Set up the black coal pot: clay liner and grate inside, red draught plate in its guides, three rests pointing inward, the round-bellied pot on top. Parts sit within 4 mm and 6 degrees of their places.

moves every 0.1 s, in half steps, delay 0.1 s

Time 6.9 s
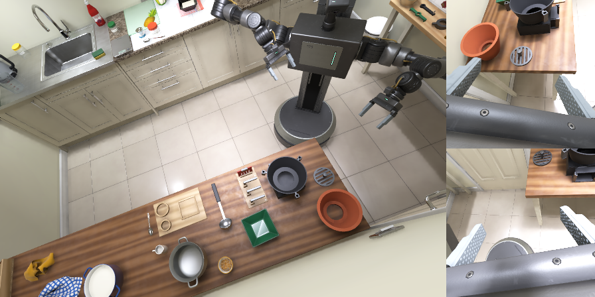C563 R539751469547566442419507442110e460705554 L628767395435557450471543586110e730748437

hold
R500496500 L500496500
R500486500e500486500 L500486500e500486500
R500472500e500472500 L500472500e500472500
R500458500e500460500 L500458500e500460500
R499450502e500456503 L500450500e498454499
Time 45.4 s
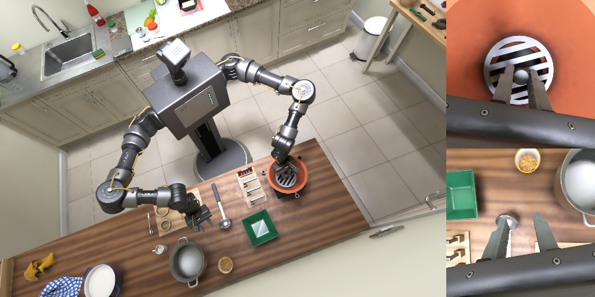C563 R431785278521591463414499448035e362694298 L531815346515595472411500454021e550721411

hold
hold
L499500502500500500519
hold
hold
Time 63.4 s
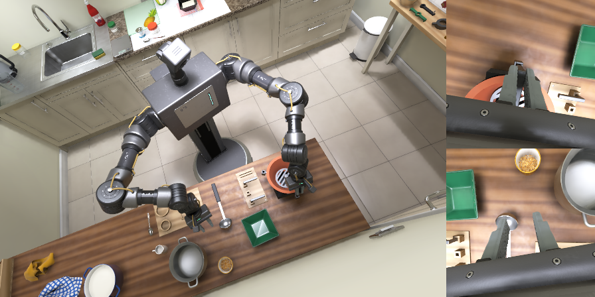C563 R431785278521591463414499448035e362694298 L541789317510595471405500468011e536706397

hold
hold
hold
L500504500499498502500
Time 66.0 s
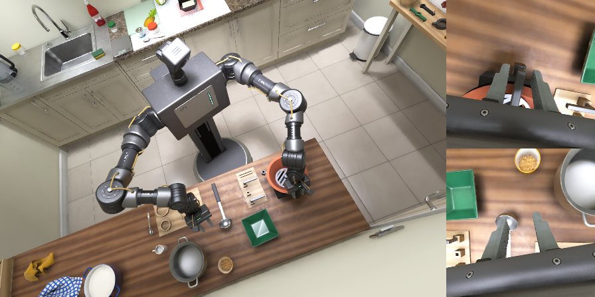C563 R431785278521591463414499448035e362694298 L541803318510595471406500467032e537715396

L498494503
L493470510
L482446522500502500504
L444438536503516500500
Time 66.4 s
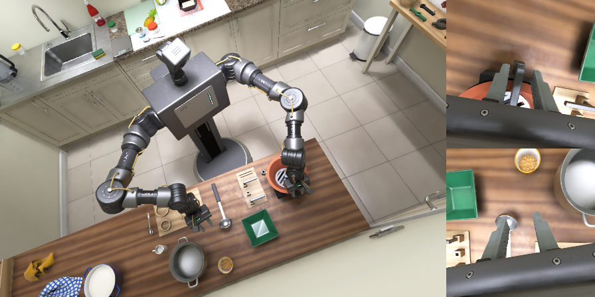C563 R431785278521591463414499448035e362694298 L540799319510595471406500467032e538714396

L405448547507532497500
L378474550510552497500e493456503
L367498548511566498500
L368514543513576499500
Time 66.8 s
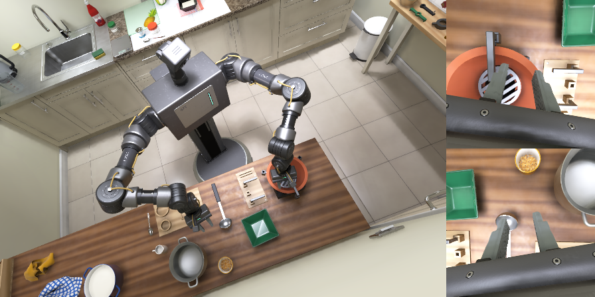C563 R431785278521591463414499448035e362694298 L522791328505596473400502492036e540704400

L374516542512580501500
L379516541508582503500
L383518539505580504500
L384528538501580506500
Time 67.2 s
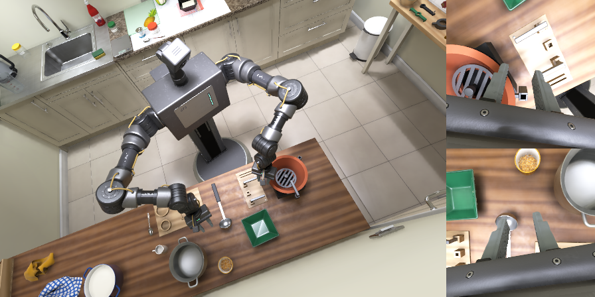C563 R431785278521591463414499448035e362694298 L497794336492598480410501544036e536702397

L390546537500578507500
L406578531497576508500
L432604523495570506500
L460612515495556506500e480574476
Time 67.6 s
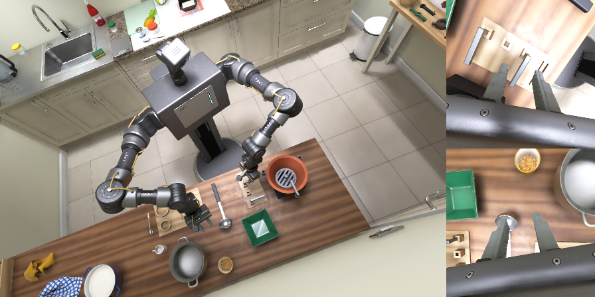C563 R431785278521591463414499448035e362694298 L477806342479597487446499584036e531708391

L483600507495538506500
L496578502498520503500
L499558502
L500530500
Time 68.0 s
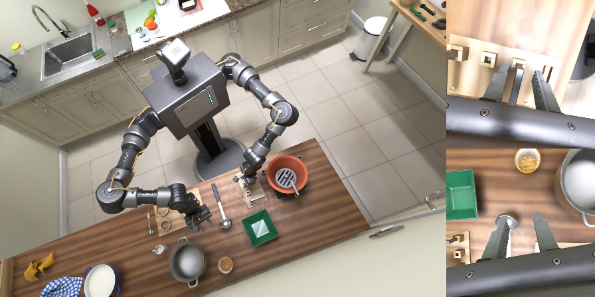C563 R431785278521591463414499448035e362694298 L473824344473596491467500594036e528722387

hold
hold
hold
L500498500499498502464
hold
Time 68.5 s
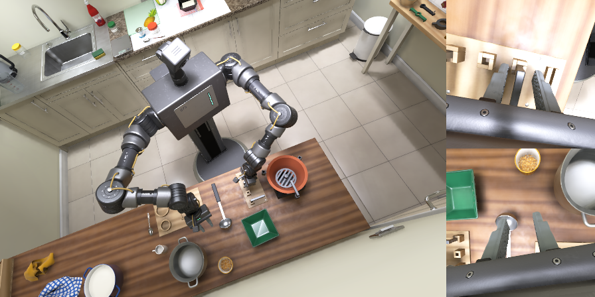C563 R431785278521591463414499448035e362694298 L473827344474596491467500594036e527725387

L500500500500500500500
hold
hold
hold
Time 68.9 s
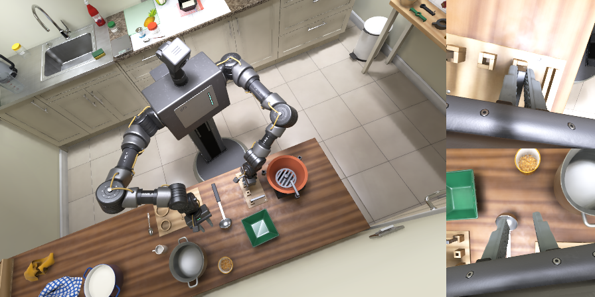C563 R431785278521591463414499448035e362694298 L473827344473596491467500594011e527725387

L502492501
L502476501
L502454501
L502436501
L502434501
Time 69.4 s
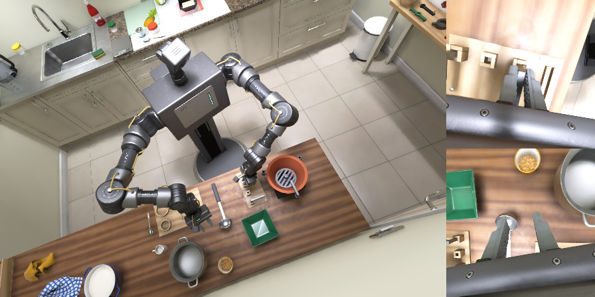C563 R431785278521591463414499448035e362694298 L473822344473596491467500594011e528722388

L502442501
L502462501
L500482500
hold
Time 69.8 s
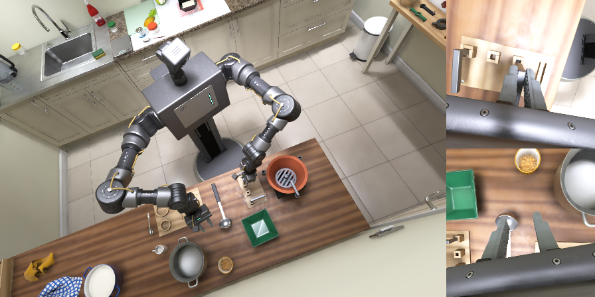C563 R431785278521591463414499448035e362694298 L473811344473596491467500594011e529714389

hold
L500498500
R505500504501502498500 L500492500500496500500
R523508519507514493500 L502466501506482499500
R548518537517528487500 L503438502511464498500
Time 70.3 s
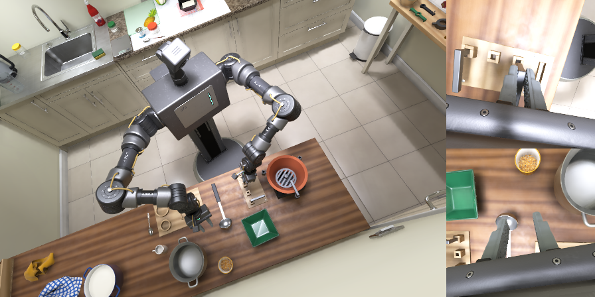C563 R431785278521591464414499449035e362694298 L473811344473596490466500594011e529713389

R565526549524542483500 L506418505520446497500
R572526554530552479500 L513412507522432496500
R568526553532558479500 L523416509522426496500
R563524550532560479500e547526499 L533428512522426496500e504450518
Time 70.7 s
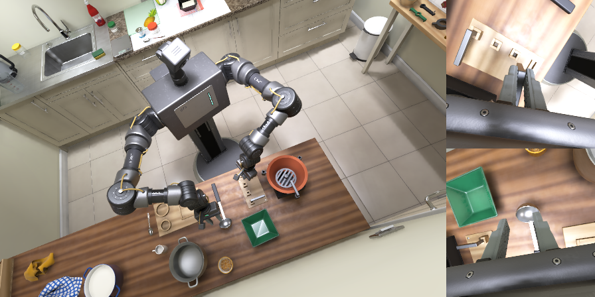C563 R443789287523593472405515474035e373698297 L475796344478597493436491577011e529704391

R559522548534562480500e542526500 L544442517521424495500
R559520545534562483500e537532500 L553454519520424492500
R557520544538562485500e534534500 L559468520519424491500
R557520544537562487500e538534502 L562478520517424493500
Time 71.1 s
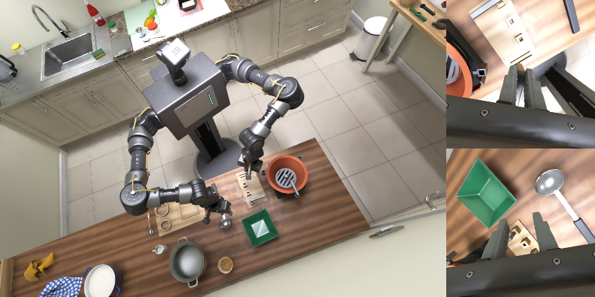C563 R455794296526595483406529520035e382704297 L483784347484599497407486533011e531696395

R557522544537560490500e539538504 L562486520516424492500
R558522546537560492500e543540506 L562490523514424491500
R561522549539562494500 L562494523515424489500e510478520
R563524550538560495500 L561496522513424489500e509480519
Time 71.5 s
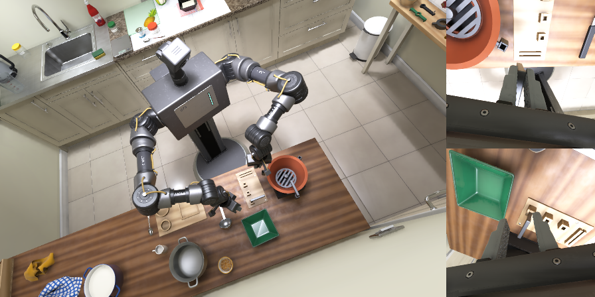C563 R466798305528596497426524563035e390711298 L495781351490600501403490480011e535694399

R566530552536558498500 L560494519511424488500e506478516
R566536552533554499500 L561494522509422487500e506478516
R552540540523538499500 L564494521508424486500e504480515
R531538522513520499500 L564494521508424486500e501476516
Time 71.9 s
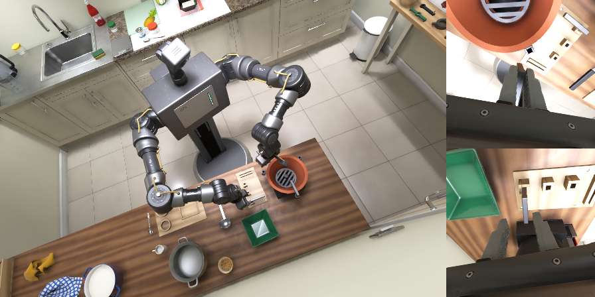C563 R479804315531595509458505591035e400721300 L507780355496600505426501433011e537689403

R513526509 L561494522506424485500e504482515
L561492522504422484500e508490516
R497500500500500500500 L562492523504424484500e507490515
L569494525503424482500e505488513
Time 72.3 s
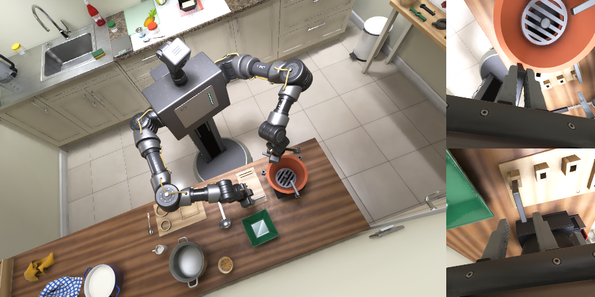C563 R484810318532594511467500594035e403726302 L520779360503600509470509405011e538686407

L570494523501424481500e507490515
L571496524500424480500e514500518
L576500525500424480500e511498515
L579510527498426479500e511500513
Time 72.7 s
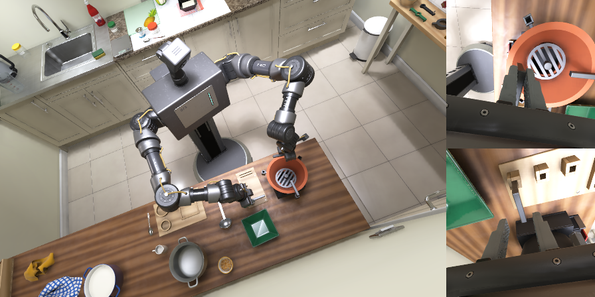C563 R483809318532594511467500594035e403726302 L534778364509599513524511404011e540685410

L576532525495428479500e512518504
L562554520494436481500
L538562512498454486500
L517554507499474492500
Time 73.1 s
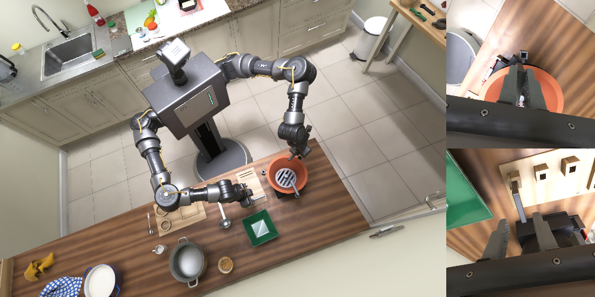C563 R483810319532594511467500594035e403726302 L548784369515597517568502426011e543688411

L502532501
hold
hold
hold
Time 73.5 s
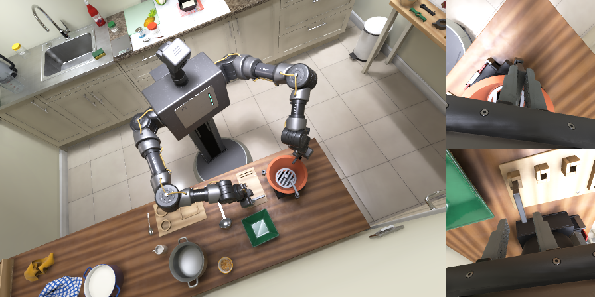C563 R483810318532594512467500594035e403726302 L551791370517597519576499435011e544694410

hold
L501506498
L500512497
L498516499
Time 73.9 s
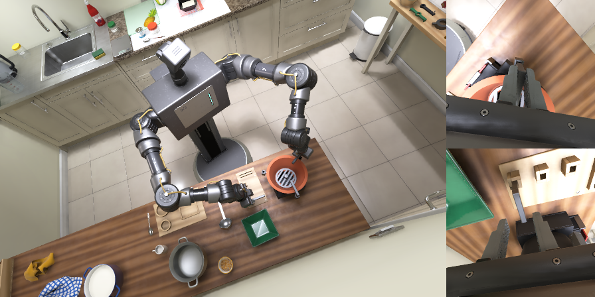C563 R483809318532594511467500594035e403726302 L551792370517597518576499435011e544694410

L499516502499500502500
L499516502
L500514500
L500508500500500500500
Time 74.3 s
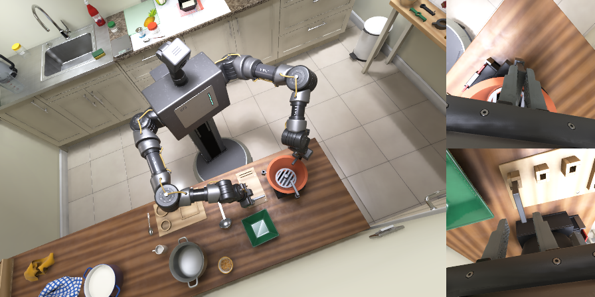C563 R483809318532594511467500594035e403726302 L551795370516597518576500435011e545697409

hold
hold
L498510499
L498520499
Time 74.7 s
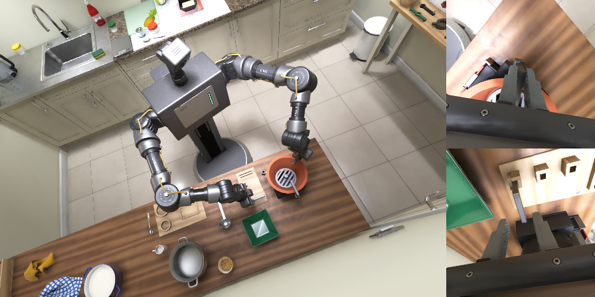C563 R483809318532594512467500594035e403726302 L551796370516597518576500435011e545698409

L500526500
L500522500500500500500
L500518500
L500514500
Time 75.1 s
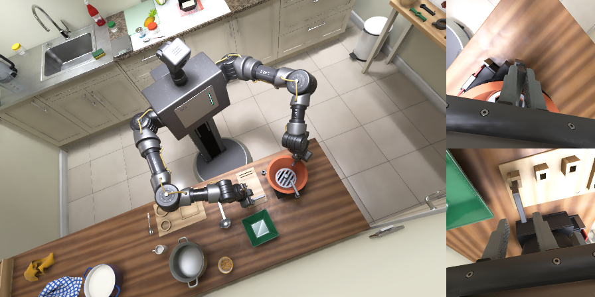C563 R483810318532594511467500594035e403726302 L551801370516597518576500435011e545701408

hold
L500504500500500500521
hold
hold
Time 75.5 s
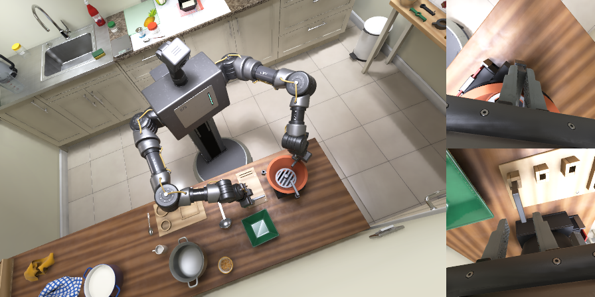C563 R483809319532594511467500594035e403726302 L551802370516597519576500435015e545702407

hold
R499504502 L497494500
R498526499 L495476496
R498552496 L496454492498502499494e490464500
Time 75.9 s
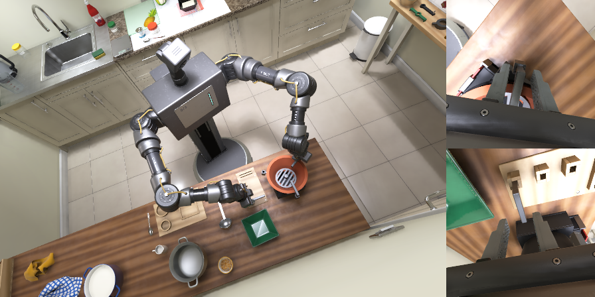C563 R483810318532594511467500594035e403726302 L551803370516597519576500435032e545702407

R496566495 L511436491495512496500
R497566498498498499500 L529432494492522494500
R498554499 L543446499487534491500
R502538501 L546466501485544489500
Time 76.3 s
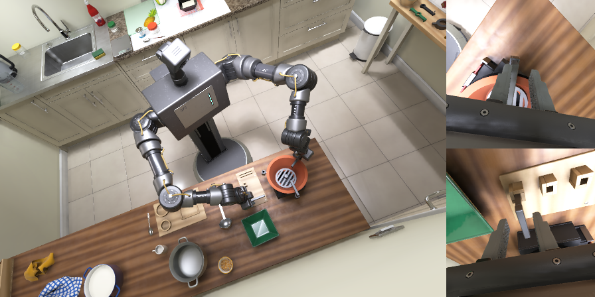C563 R483821318532594512466500594035e404734303 L553792368519597514571496429026e545694411

R502522501 L548480502485548487500e534490562
L546486501484548484500e543510568
L545490503486544482500e543522568
L545490503488540482500e534518562
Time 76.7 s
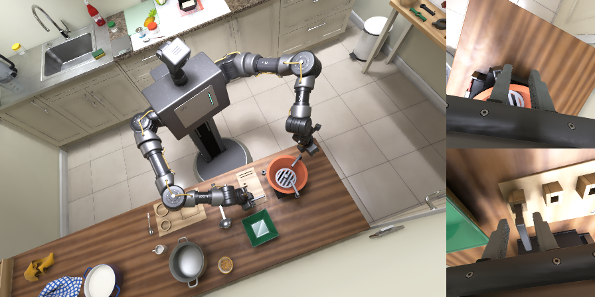C563 R483827318532594511466500594035e404737304 L562786368530595497544483412026e551691423

L541490505492532484500e528516554
L532492503494522488500e521518542
L518496503497512493500e514516525
Le506508509
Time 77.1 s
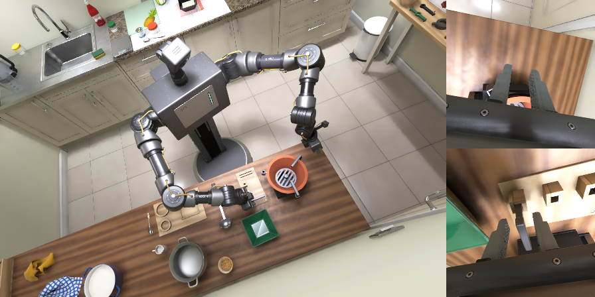C563 R483827318532594511466501594035e404737304 L570785369537591483521474406026e557695433

hold
hold
L500500500
R500500500500500500464
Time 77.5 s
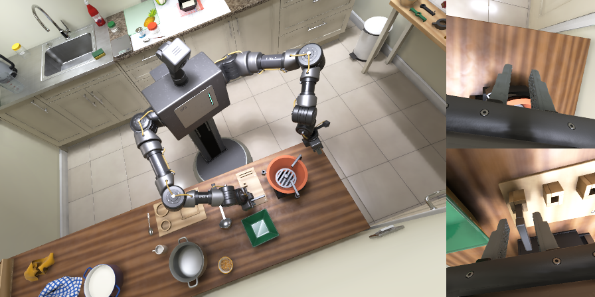C563 R483827318532594511466500594035e404737304 L571784369538591482519473405026e558696434

hold
hold
hold
hold
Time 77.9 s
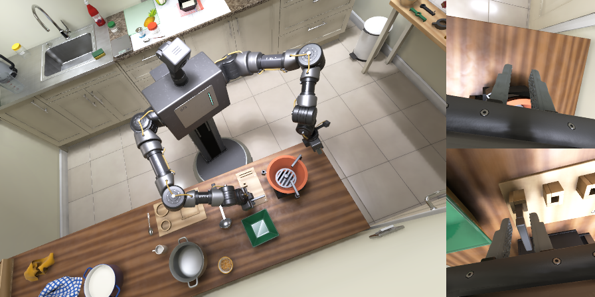C563 R483827318532594511466500594020e404737304 L571785369538591482519473405026e558696434

hold
R499490502
R500474500
R500452500
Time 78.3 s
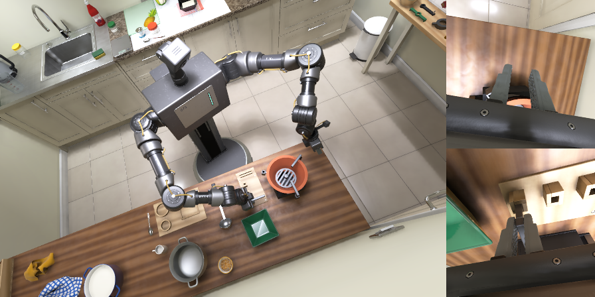C563 R483826318532594511466500594011e404737304 L571785369538591482519473405026e558696434

R502438501
R502434501e493454493
R500442500e495460494
R498460499e494470495
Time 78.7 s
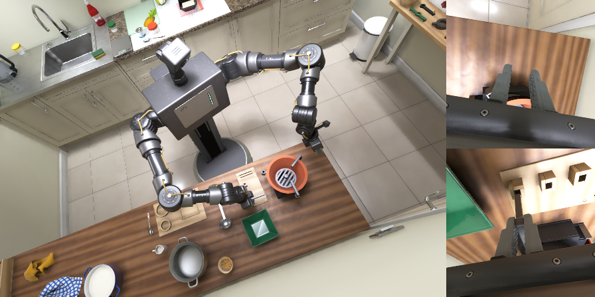C563 R483816318532594511466501594011e403731302 L571784369538591482519473405026e558696434

hold
hold
R500498500
hold
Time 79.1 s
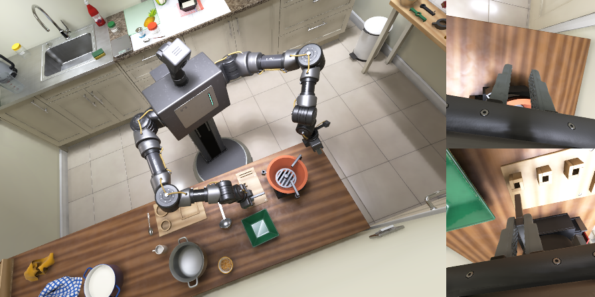C563 R483811318532594511466500594011e403727302 L571785369538591482519473405026e558696434

R500494503500502500500
R504466508500508500500
R510436517500516500500
R526420546500528500500
R543424578500540500500
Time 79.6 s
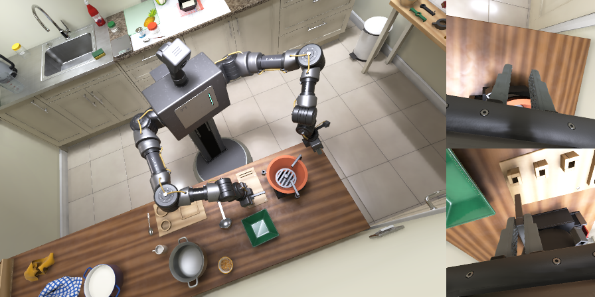C563 R484805319532594509471500596011e403724302 L571785369538591482519473405026e558696434

R555434599501546498500e576458542
R560446605501548498500e591464555
R560458605500542497500e593472567
R555472599501536496500e587484567
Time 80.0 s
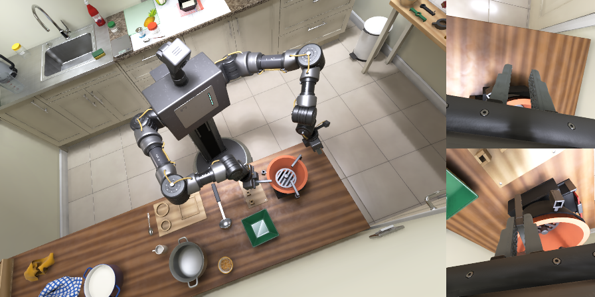C563 R494792336534594499500500600011e417716309 L571785369538591482519473405026e558696434

R536498573502522497500
R522512541501512498500
R507520515
R502510504
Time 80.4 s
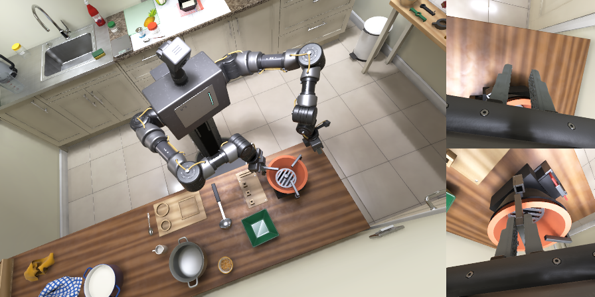C563 R502790351535594494518500598011e430715320 L571785369538591482519473406026e558696434

hold
R499498502
hold
hold
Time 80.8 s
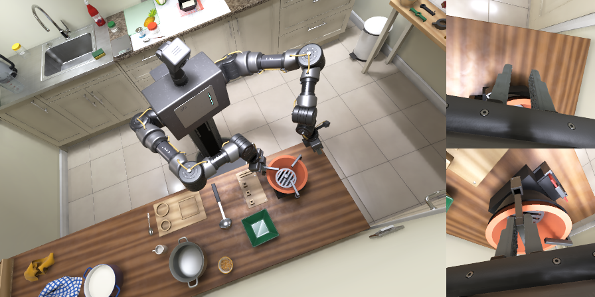C563 R503791352535594494518500598011e431716321 L571785369538591482519473405026e558696434

R498506499
R497514500
R497516500
R497514500498500499500
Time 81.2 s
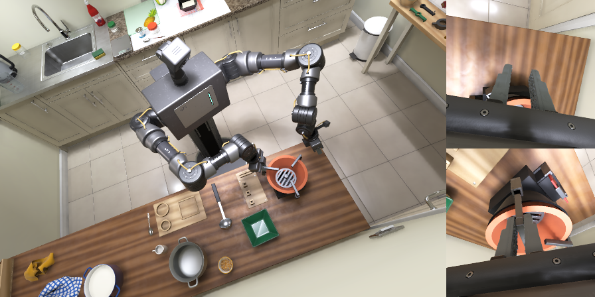C563 R502792352535594494518500598011e431717321 L571785369538591482519473405026e558696434

R498514499
R500516500
R500510500
hold
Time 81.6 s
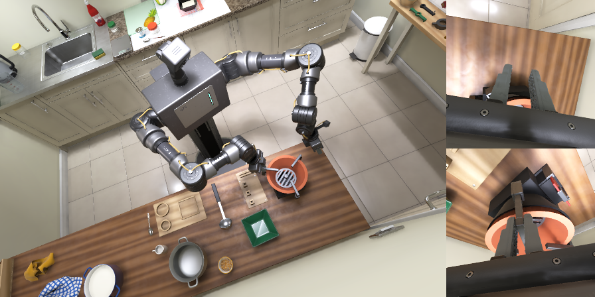C563 R502796352535593493518500598011e431719321 L571785369538591482519473406026e558696434

hold
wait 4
R498496499
hold
R499498502
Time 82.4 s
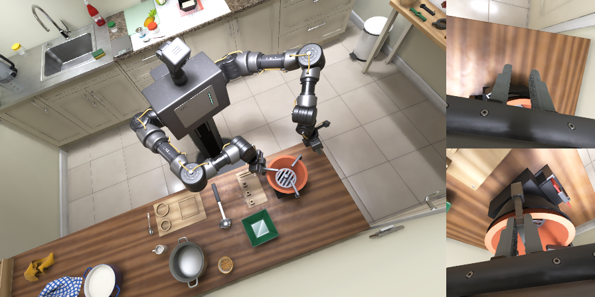C563 R502796352535593493518500598011e431719321 L571785369538591482519473405026e558696434

hold
R499502502
R499510502
R499522502
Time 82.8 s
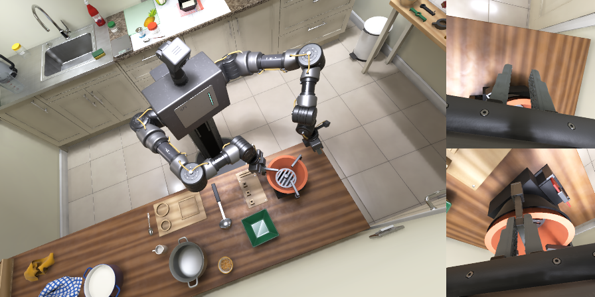C563 R502796352535593493518500598011e431719321 L571785369538591482519473405026e558696434

R499526502
R499526502
R497520500
R498514499
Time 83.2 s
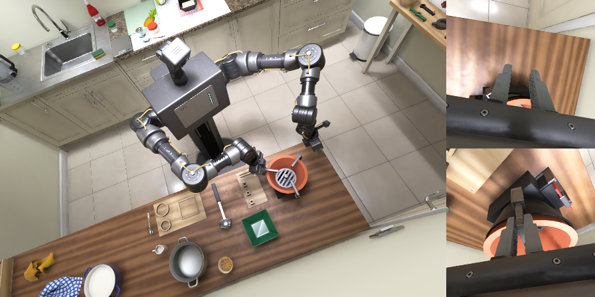C563 R502801352535593493518501598011e431723321 L571785369538591482519473405026e558696434

hold
R499504502502502501521
hold
hold
